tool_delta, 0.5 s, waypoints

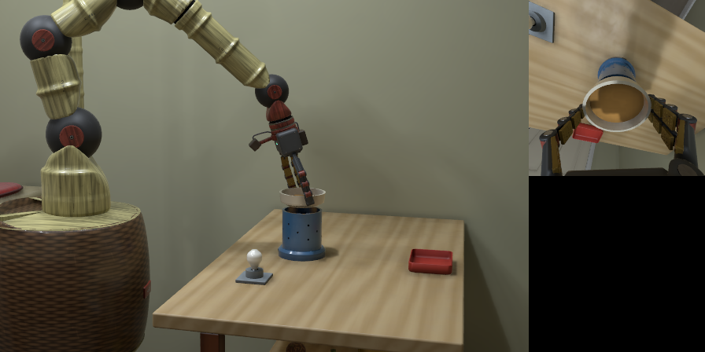R 101 374 1845, 30 95 5, -16 0 99, 113. Camera 1404, 0 17 99, 100 0 0

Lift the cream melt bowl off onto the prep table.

R522640491491500472494
